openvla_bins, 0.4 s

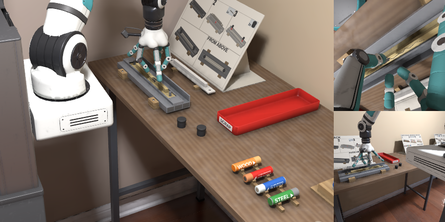R -48 -153 1931, -2 86 51, 87 -24 43, 30, tips 0 -23 147, 110 -36 132, 14 19 147, -13 18 147, -111 -36 131. Camera 1812, 2 -86 -51

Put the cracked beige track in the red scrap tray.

124 124 136 128 128 128 49 128 128 128 128 128 128 128 128 128 128 128 128 128 128 128
